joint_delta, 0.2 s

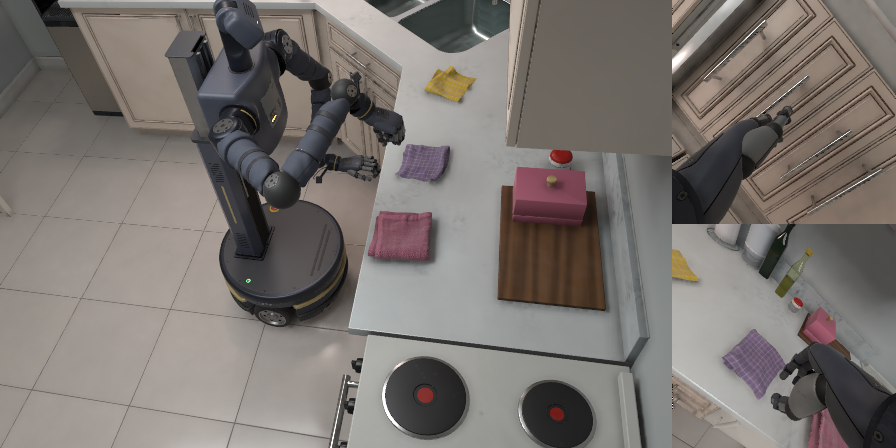R joints 103 47 -77 115 -107 87 -120, 526 -152 1036, 5 0 -100, 99 12 5, 12, tips 15 28 125, 15 66 126, 7 44 74, -10 40 66, -22 39 60. L joints 18 37 -96 95 -68 -79 121, 383 137 554, 68 -2 -73, -73 4 -68, 0, tips 65 -96 79, 23 -81 105, 5 -84 111, -13 -78 106, -31 -69 91. Torso joints 573. Base. Camera 765 -1379 2196, -22 60 -77, 97 21 -11

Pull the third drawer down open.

R499500500500499500500499t500499500i500500500m500500500r500500500l501500500 L494464496452497469521500t500500499i500500500m500500500r500500500l500500500 B500500500
